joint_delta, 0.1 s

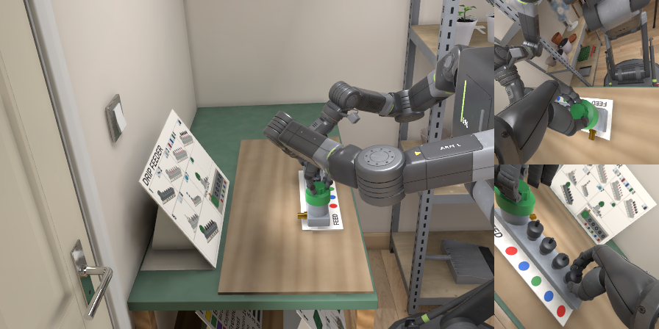R joints 17 48 -15 123 44 -79 19, 427 -261 82, 0 0 -100, 96 29 0, 23, tips 15 27 124, 24 63 126, 6 65 125, -10 43 56, -22 42 51. L joints 82 5 -84 62 116 -89 -89, 434 -57 125, 0 0 -100, 82 58 0, 29, tips 21 -25 124, 23 -68 125, 6 -69 125, -9 -41 57, -21 -41 52. Torso joints 298. Base. Camera 565 1095 843, 4 -87 -49, -100 -1 -7

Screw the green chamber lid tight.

R500501501499502500499485t502527491i498484494m500487494r500499500l500500500 L506451492429499424384483t488473491i498514496m501511496r499499499l500500500 B500500500
